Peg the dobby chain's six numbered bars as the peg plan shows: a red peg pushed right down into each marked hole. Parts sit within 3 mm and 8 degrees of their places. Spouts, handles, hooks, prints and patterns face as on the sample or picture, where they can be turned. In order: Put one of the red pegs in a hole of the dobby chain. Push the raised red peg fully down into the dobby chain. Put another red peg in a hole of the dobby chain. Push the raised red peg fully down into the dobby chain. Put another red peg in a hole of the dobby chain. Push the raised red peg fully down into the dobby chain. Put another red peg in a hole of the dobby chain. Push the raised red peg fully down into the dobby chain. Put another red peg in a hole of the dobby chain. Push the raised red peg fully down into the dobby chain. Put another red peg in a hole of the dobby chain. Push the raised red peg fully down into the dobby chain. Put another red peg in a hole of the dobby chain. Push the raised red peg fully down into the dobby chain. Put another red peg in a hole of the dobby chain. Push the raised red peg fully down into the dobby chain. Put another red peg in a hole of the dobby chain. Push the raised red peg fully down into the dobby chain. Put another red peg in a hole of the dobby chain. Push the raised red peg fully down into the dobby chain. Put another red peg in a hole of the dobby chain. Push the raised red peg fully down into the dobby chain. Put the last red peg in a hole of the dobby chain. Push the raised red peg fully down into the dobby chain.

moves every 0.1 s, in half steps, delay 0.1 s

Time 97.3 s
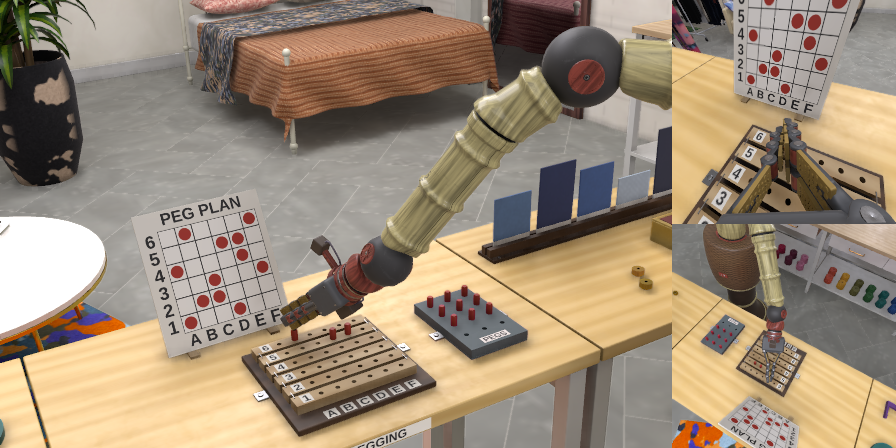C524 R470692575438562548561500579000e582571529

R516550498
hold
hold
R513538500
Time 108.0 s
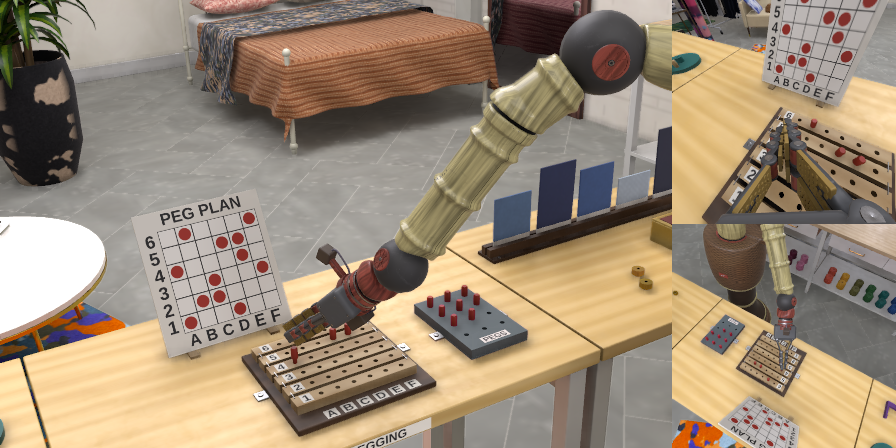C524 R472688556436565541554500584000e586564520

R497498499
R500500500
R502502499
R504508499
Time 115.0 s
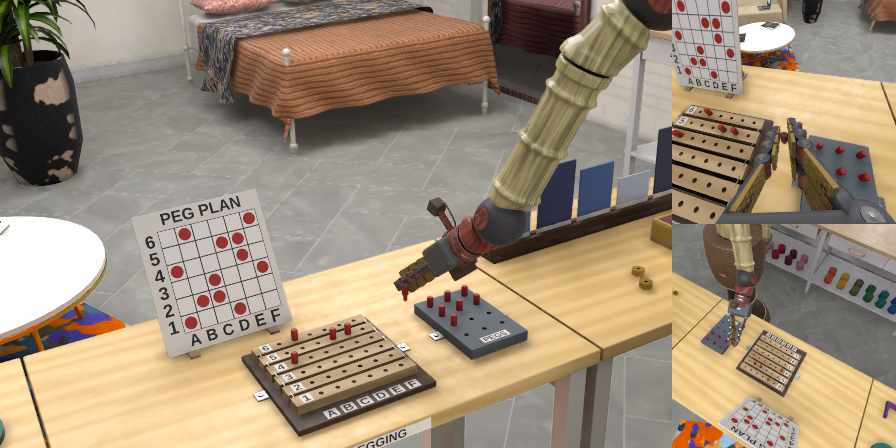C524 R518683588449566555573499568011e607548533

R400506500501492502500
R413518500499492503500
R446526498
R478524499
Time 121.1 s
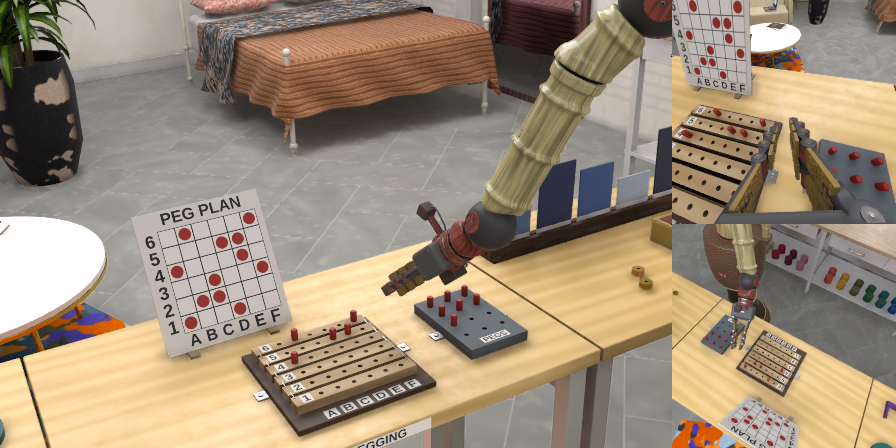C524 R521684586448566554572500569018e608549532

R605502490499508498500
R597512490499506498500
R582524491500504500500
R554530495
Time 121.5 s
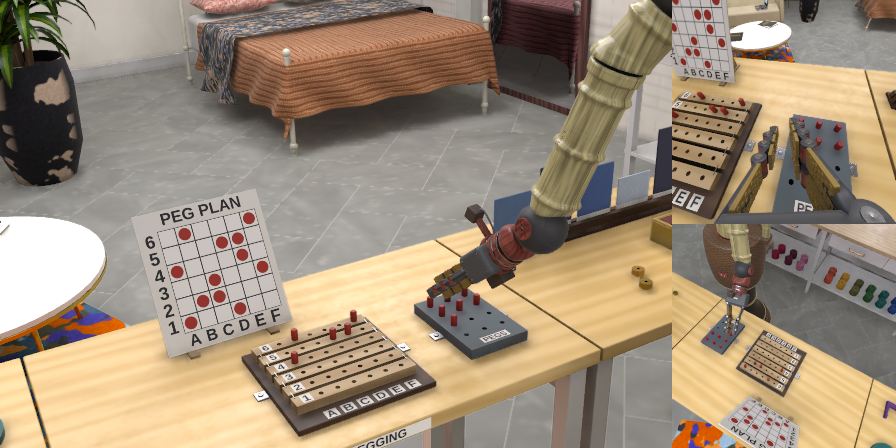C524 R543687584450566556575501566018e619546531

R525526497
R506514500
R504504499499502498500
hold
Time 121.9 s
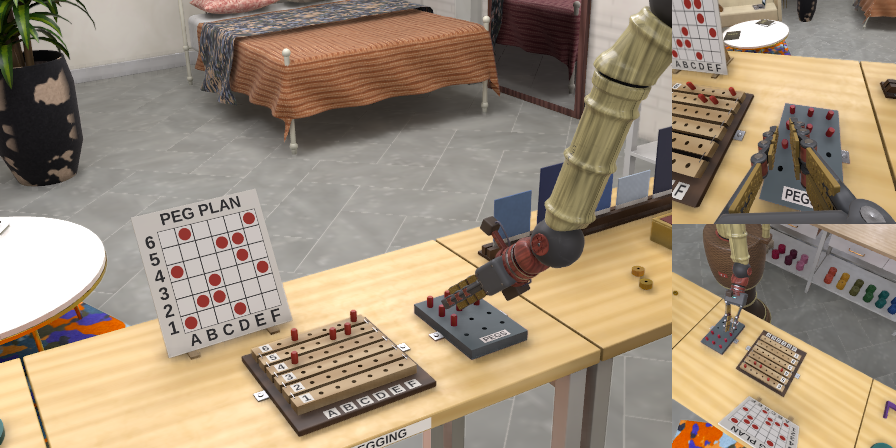C524 R546691583451566557576500565018e618548531

hold
hold
hold
R502504499
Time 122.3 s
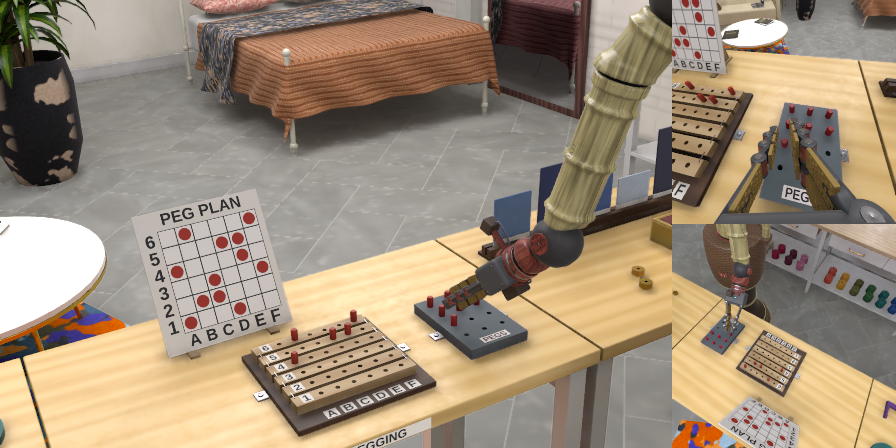C524 R546691583452567557576500565018e618548531

R502510499
R504522499
R504526501
R503524501
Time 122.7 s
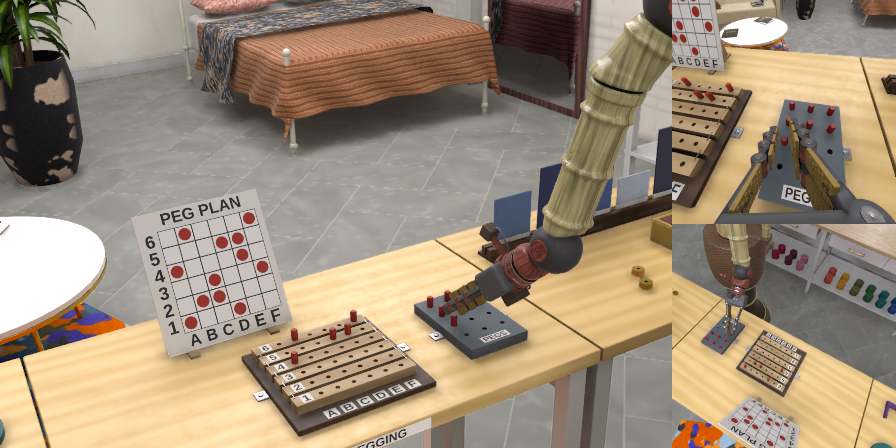C524 R546696583452567557576500565018e615552532

R502514499
hold
R504498499
hold
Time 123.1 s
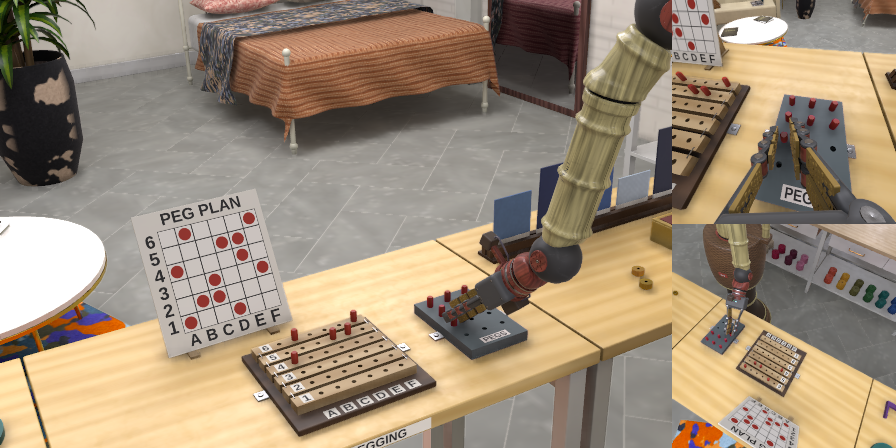C524 R546698583452567557576500565018e614554532

R503498501500500500482
hold
R502496499
hold
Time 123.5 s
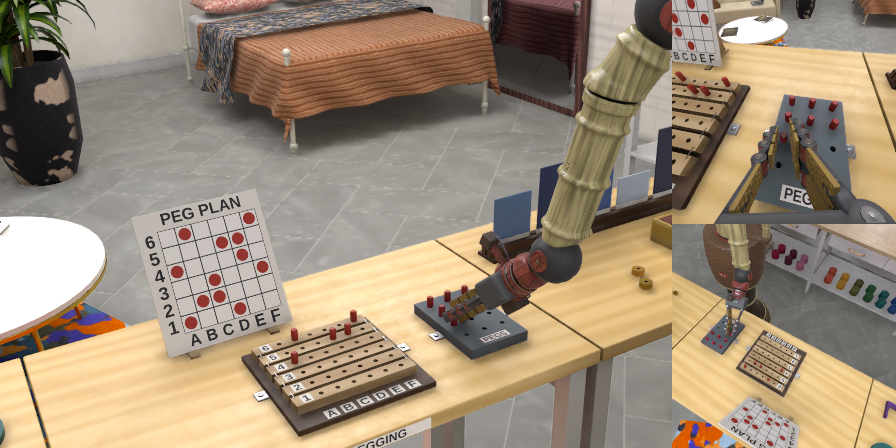C524 R546698583452567557576500565016e614554532

hold
hold
hold
hold
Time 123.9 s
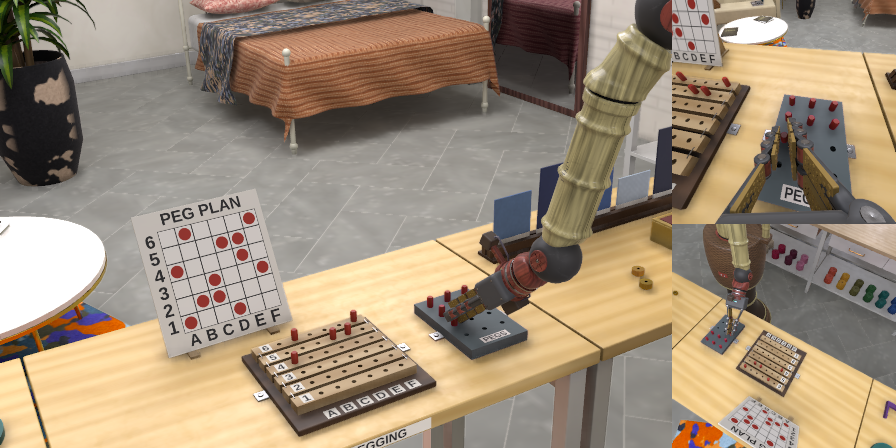C524 R546698583452567557576500565011e614554532

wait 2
R502486499
R502474499
R502452499
R497438497500498500500
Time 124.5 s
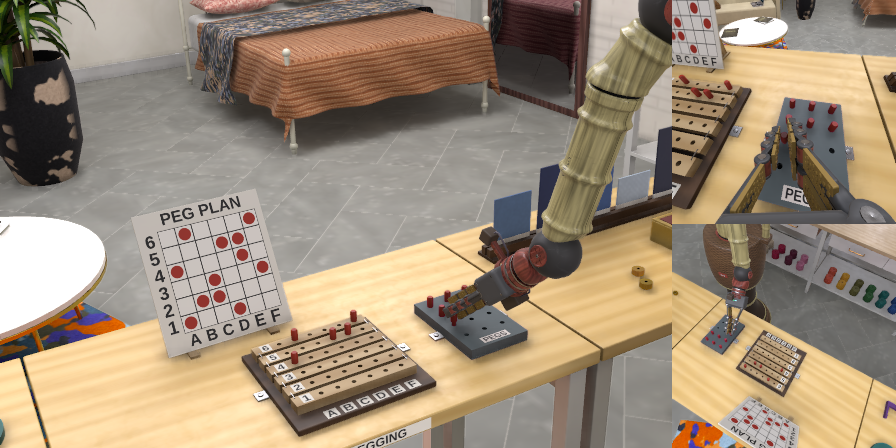C524 R546694583452567557576500565011e616550531

R476434492501496502500
R454448485500494500500
R426468478502492499500
R409486473500490500500
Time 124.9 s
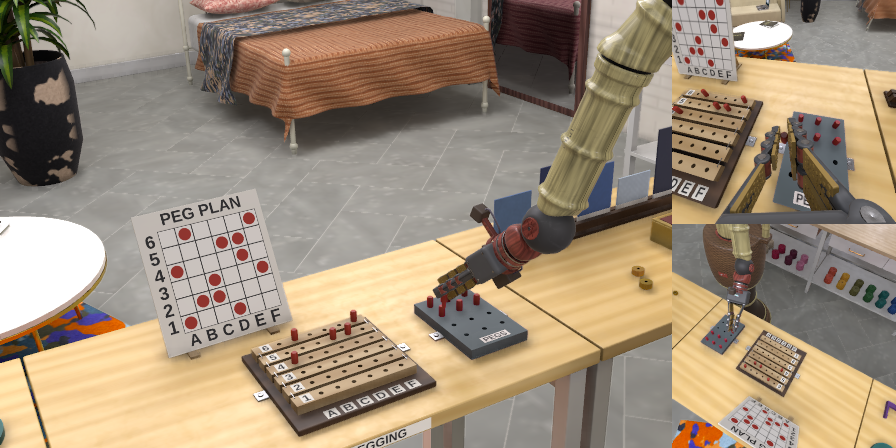C524 R537683580449566555573500568011e617544529

R404496471501488502500
R406494470501486502500
R408494470501486502500
R410496469499488503500
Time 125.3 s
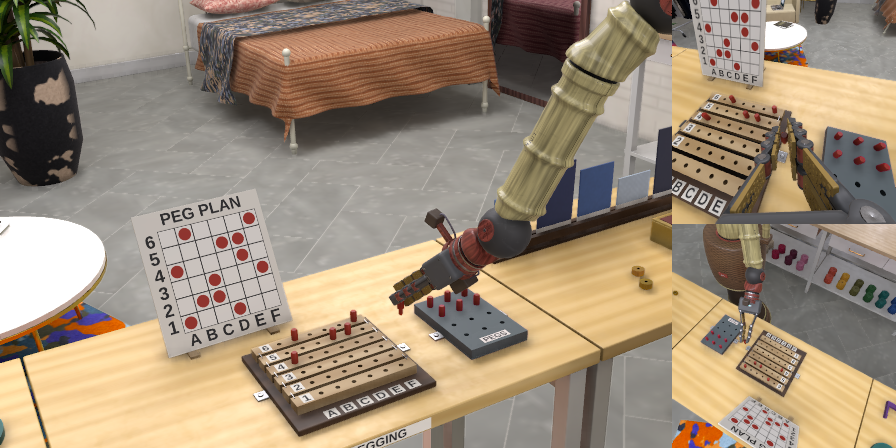C524 R518683575445566552568499573011e610547527

R418510472499490503500
R430522478500492500500
R458528485500494500500
R485522493
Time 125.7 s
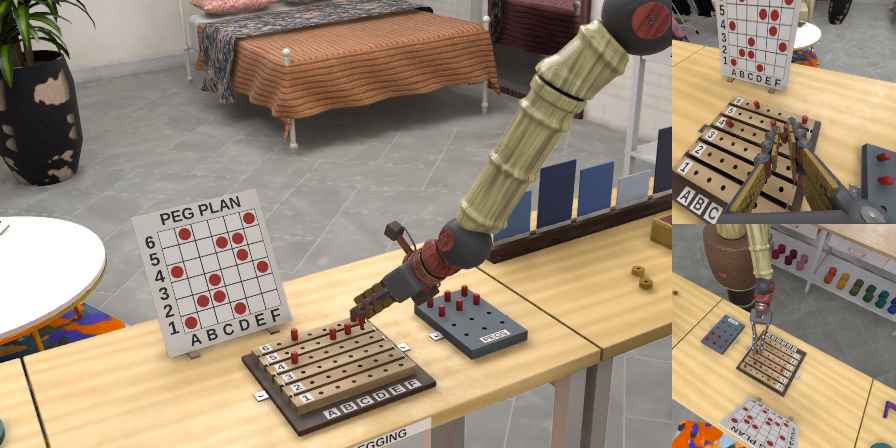C524 R501688570443566548563499577011e600555526

R502512499
hold
hold
hold
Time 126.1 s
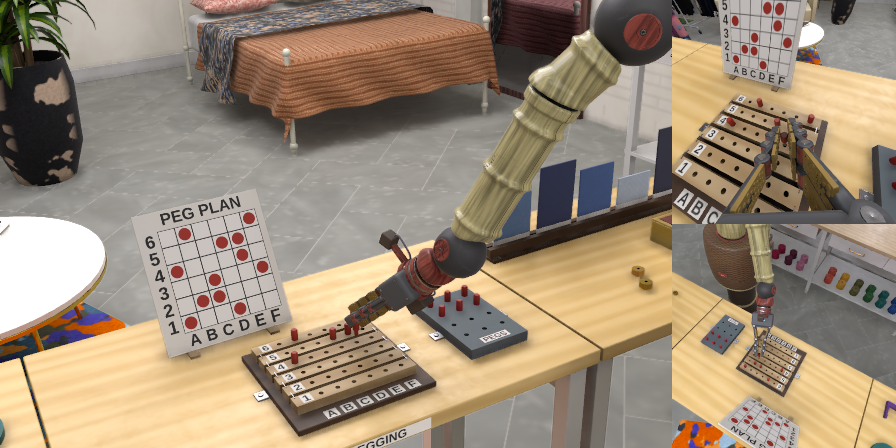C524 R500689570442566547563500578011e599556526

R502504499
R502508499
R503514501
R504516501
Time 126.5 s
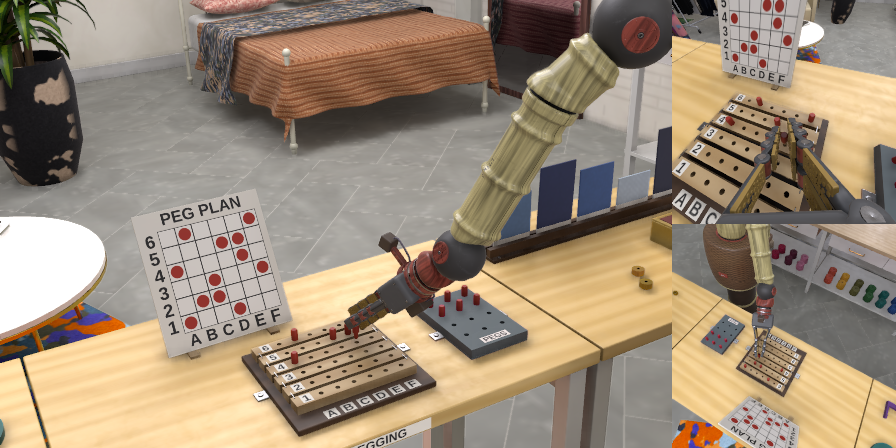C524 R500691570442566547563500578011e598557526

R506516500
R508510497
R509510497
R510512498
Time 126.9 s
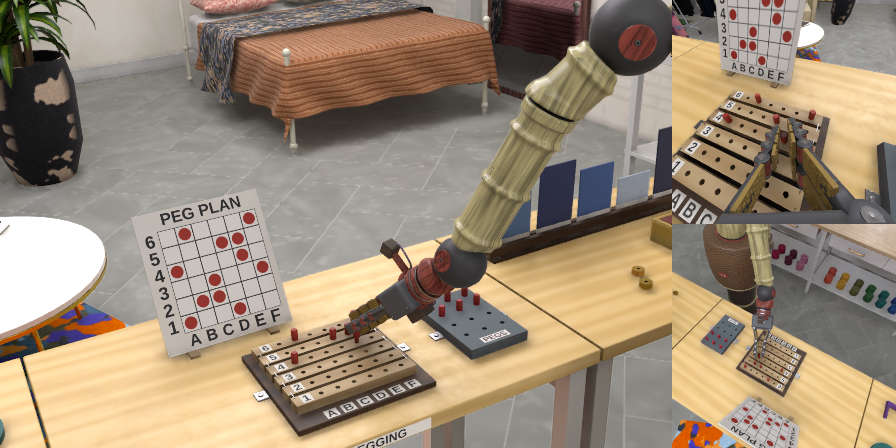C524 R500694570441566548563500578011e597560526

hold
hold
hold
R504504501
R502498499499498498510
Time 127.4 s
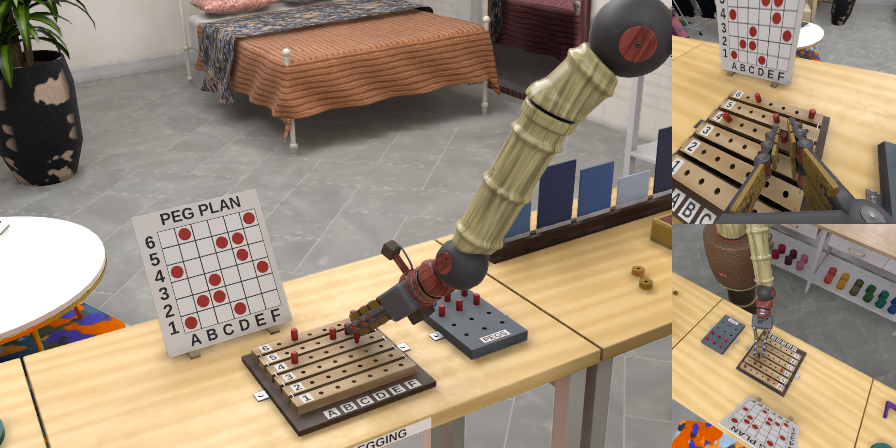C524 R500694570441565548563500578011e597560526

R502496499499498498507
hold
hold
hold
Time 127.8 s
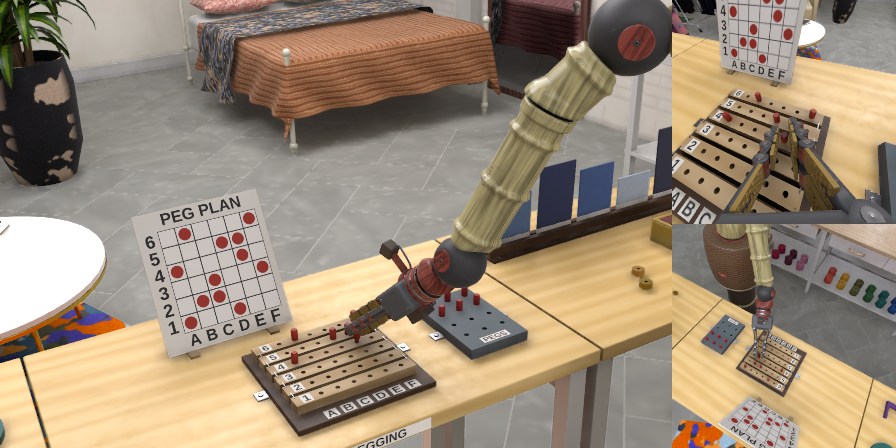C524 R500694570442566547562500578018e597560526

hold
hold
R504486501
R503476501500500500482
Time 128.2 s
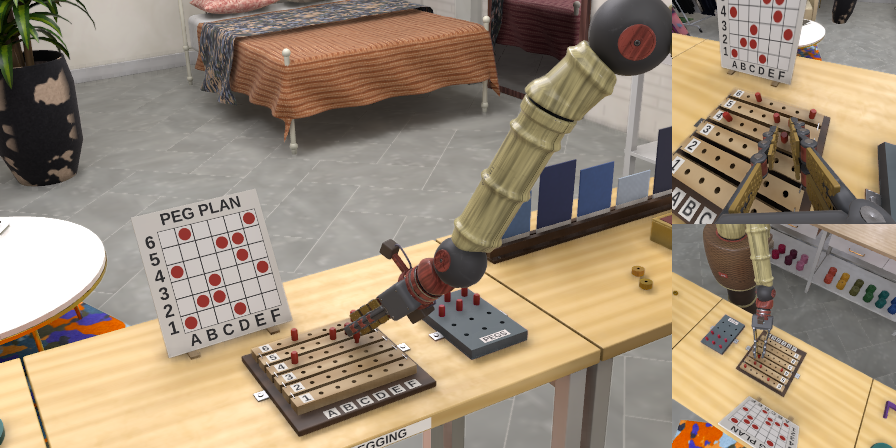C524 R500694570442566547562500578018e597560526

R502468499
R502472499
R500478500
R496486501
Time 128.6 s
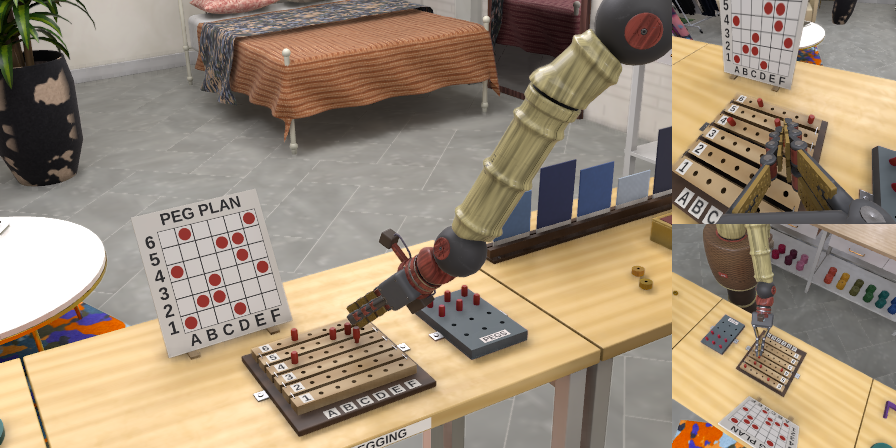C524 R500689570442566547562500578000e599556526

R494494502
R494498500
R496498499
R498500501
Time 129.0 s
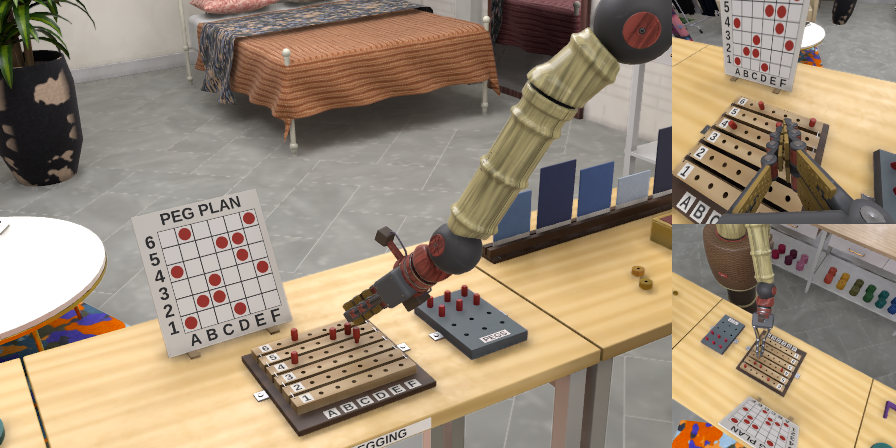C524 R498688570442566547562500578000e598556526

R503504501
R504508501
R506514498
R508522499
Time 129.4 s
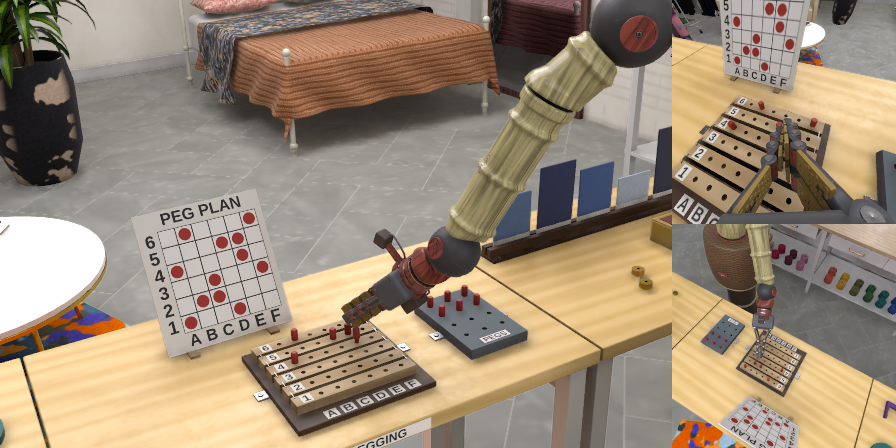C524 R498689570441566547562500578000e598557526

R512534498
R513540500
R512540498
R515538499
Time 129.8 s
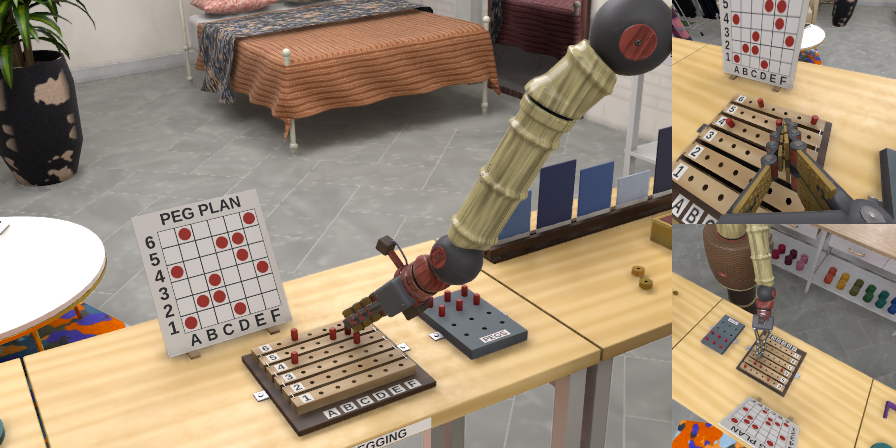C524 R498692570440564548562500578000e597560526

R515540499
hold
R515540499496500495500
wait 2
R510526498
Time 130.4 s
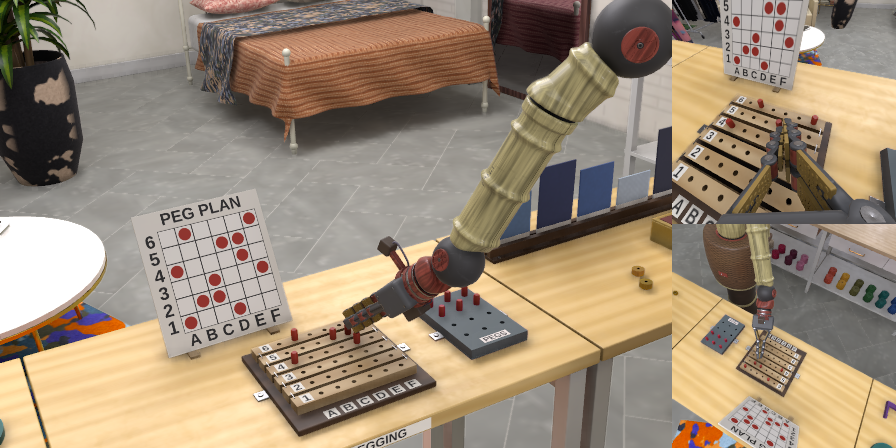C524 R498692570440564548563501578000e597561526

R506510500498500494518
R507484502
R515460505497502499500
R542448521498506501500
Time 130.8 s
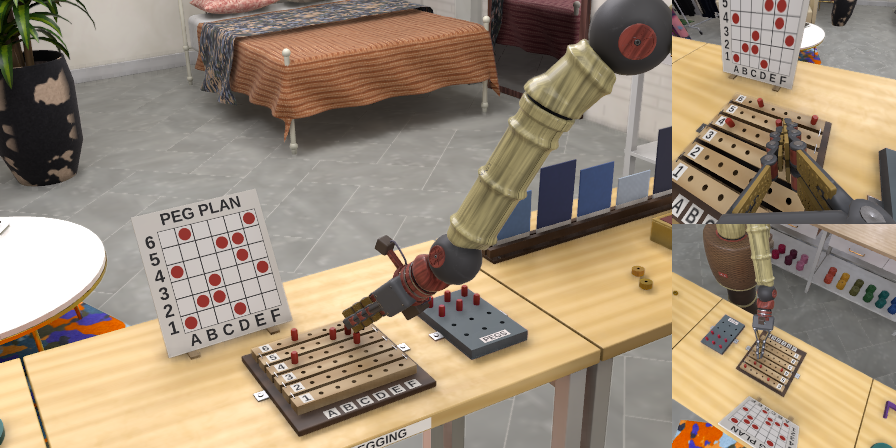C524 R498692570442566547562499578000e597559526

R572456533500510500500
R595478544500512500500
R599492549500514500500
R600500553500518500500
